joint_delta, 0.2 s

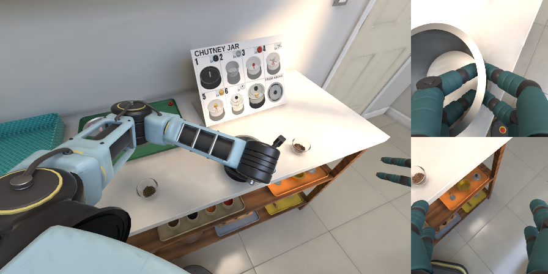R joints 43 60 -31 122 -125 82 -55, 538 -251 191, 63 11 -77, 17 -99 0, 112, tips 19 -66 131, 19 66 131, -19 66 131, -19 -66 131. L joints 66 34 -83 123 -145 95 -23, 463 72 73, 56 4 -83, -23 -95 -21, 0, tips 19 7 129, 19 -7 129, -19 -8 130, -19 6 130. Torso joints 686. Base. Head 32 48. Camera 119 41 545, 56 36 -74, 54 -84 0

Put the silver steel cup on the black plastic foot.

R501499500499500500500500t500500500i500500500m500500500r500500500 L499500498499498499500503t500504500i500496500m500496500r500504500 B500500500 E499500
